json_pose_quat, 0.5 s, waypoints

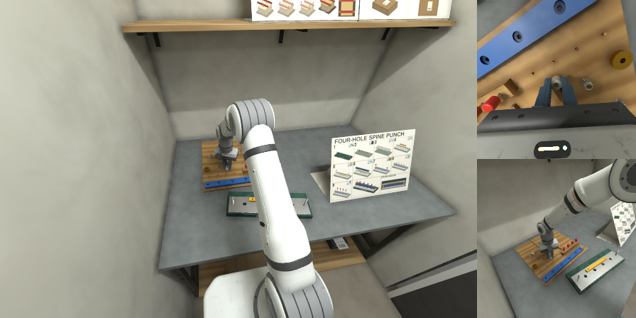R 667 81 38, 0 0 -100, 41 91 0, 17. Base. Camera 7 136 692, 73 -13 -67, -17 -98 0
{"arm": {"position": [0.667, 0.081, 0.038], "rotation": [0.001, -0.211, -0.977, 0.002], "gripper": 0.017}, "base": [0.000, 0.000, 0.000]}

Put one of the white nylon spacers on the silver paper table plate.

{"arm": {"position": [0.586, 0.085, 0.088], "gripper": 0.007}}
